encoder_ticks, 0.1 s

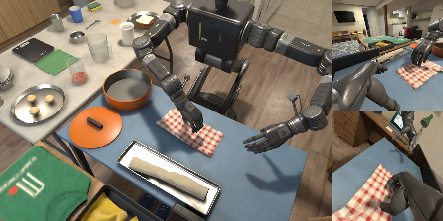R joints 90 5 -80 67 95 -62 -31, 535 130 817, 0 0 -100, 3 100 0, 45, tips 15 17 124, 21 77 126, 4 77 125, -12 77 122, -27 79 109. L joints 114 84 -112 87 144 -49 -28, 504 397 881, -3 -59 -81, -95 28 -17, 96, tips 15 12 123, 21 -104 125, 4 -106 126, -13 -106 122, -28 -105 102. Torso joints 179. Base. Camera 1166 395 1691, -55 -35 -76, -54 84 0
3067,2103,1140,2813,3131,1342,1692,45,15,17,124,21,77,126,4,77,125,-12,77,122,-27,79,109,3341,2998,777,3040,3691,1485,1733,96,15,12,123,21,-104,125,4,-106,126,-13,-106,122,-28,-105,102,179,0,0,2048

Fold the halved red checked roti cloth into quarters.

3045,2100,1127,2817,3105,1369,1713,45,15,17,124,21,77,126,4,77,125,-12,78,122,-27,79,109,3341,2998,777,3041,3691,1485,1734,96,15,12,123,21,-106,125,4,-107,126,-12,-106,122,-28,-104,103,179,0,0,2048
